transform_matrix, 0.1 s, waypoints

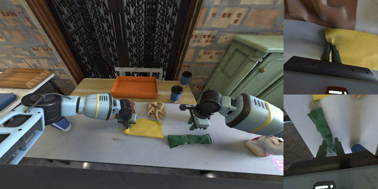R 425 -257 134, 0 0 -100, 100 -4 0, 26. L 466 111 13, 0 -1 -100, -4 -100 1, 8. Base. Head 3 45. Camera 160 4 629, 71 4 -71, 5 -100 0
right matrix: 0.035 0.999 0.002 0.425 0.999 -0.035 0.001 -0.257 0.001 0.002 -1.000 0.134; gripper: 0.026
left matrix: 0.999 -0.039 0.004 0.466 -0.039 -0.999 -0.008 0.111 0.004 0.008 -1.000 0.013; gripper: 0.008
base: 0.000 0.000 0.000
head: 0.054 0.786

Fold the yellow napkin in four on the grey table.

right matrix: 0.035 0.999 -0.006 0.425 0.999 -0.035 0.001 -0.257 0.000 -0.006 -1.000 0.133
left matrix: 0.999 -0.052 -0.003 0.464 -0.052 -0.999 -0.002 0.107 -0.002 0.002 -1.000 0.009; gripper: 0.005
base: 0.000 0.001 0.000
head: 0.059 0.786
